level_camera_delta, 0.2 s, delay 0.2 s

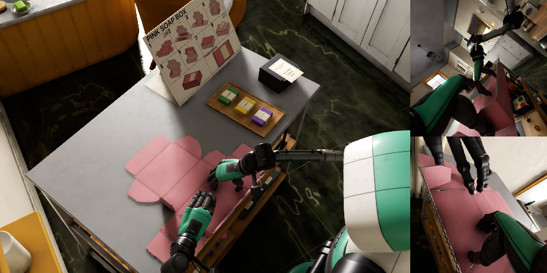R 59 1147 634, 0 100 4, -99 0 12, 58, tips 15 10 124, 21 83 125, 4 83 125, -12 83 122, -27 85 109. L -13 1095 514, 7 77 63, -46 59 -67, 96, tips 16 14 123, 21 -102 125, 4 -106 125, -13 -106 122, -28 -104 102. Base. Camera 1904, -1 81 59, 100 1 0

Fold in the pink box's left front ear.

R502517500500500499485t503508501i500496501m500500500r500501500 L538504533500500500500t498498500i500496499m500500500r500500500l500500500 B500500500
